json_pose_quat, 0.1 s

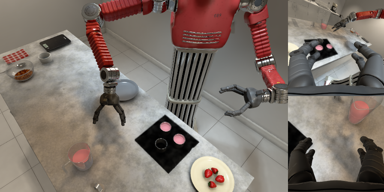R 521 -473 128, 56 -2 -83, -3 -100 0, 126, tips 18 -71 147, 18 71 147, -18 71 147, -18 -71 147. L 476 78 258, 5 -97 -22, -91 -14 39, 93, tips 18 55 147, 18 -54 147, -18 -54 147, -18 54 147. Camera 1075 -281 936, -67 -2 -74, -4 100 1
{"right": {"position": [0.521, -0.473, 0.128], "rotation": [0.005, 0.955, -0.016, 0.295], "gripper": 0.126, "thumb": [0.018, -0.071, 0.147], "index": [0.018, 0.071, 0.147], "middle": [-0.018, 0.071, 0.147], "ring": [-0.018, -0.071, 0.147]}, "left": {"position": [0.476, 0.078, 0.258], "rotation": [0.514, 0.665, -0.409, 0.356], "gripper": 0.093, "thumb": [0.018, 0.055, 0.147], "index": [0.018, -0.054, 0.147], "middle": [-0.018, -0.054, 0.147], "ring": [-0.018, 0.054, 0.147]}}

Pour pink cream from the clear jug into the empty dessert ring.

{"right": {"position": [0.522, -0.490, 0.127], "rotation": [-0.019, 0.948, 0.059, 0.311], "index": [0.018, 0.071, 0.146], "middle": [-0.018, 0.071, 0.146], "ring": [-0.018, -0.071, 0.146]}, "left": {"position": [0.486, 0.047, 0.242], "rotation": [0.478, 0.693, -0.409, 0.352], "gripper": 0.094, "index": [0.018, -0.055, 0.147], "middle": [-0.018, -0.055, 0.147], "ring": [-0.018, 0.055, 0.147]}}
